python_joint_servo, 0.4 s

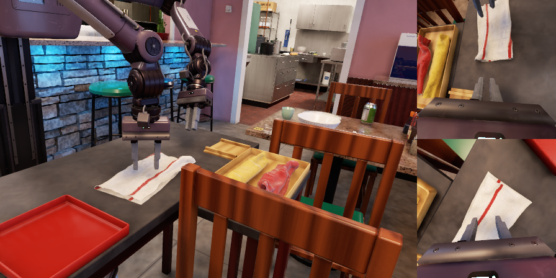R joints 90 -1 -127 72 -53 11 34, 488 14 54, -1 2 -100, -73 -69 -1, 40. L joints 81 76 -116 105 -30 10 -156, 450 272 89, 25 -49 -83, -96 -3 -27, 13. Torso joints 810. Base. Camera 964 -519 379, -46 82 -33, 85 51 8
right.servo_j([1.575, -0.017, -2.225, 1.265, -0.917, 0.200, 0.591])
right.gripper.move(0.040)
left.servo_j([1.416, 1.322, -2.020, 1.826, -0.530, 0.176, -2.724])
left.gripper.move(0.013)
torso.move(0.810)
base.move(0.000, 0.000, 0.000)

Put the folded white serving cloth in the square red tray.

right.servo_j([1.589, -0.052, -2.224, 1.275, -0.924, 0.203, 0.331])
left.servo_j([1.471, 1.349, -2.006, 1.841, -0.684, 0.207, -2.702])
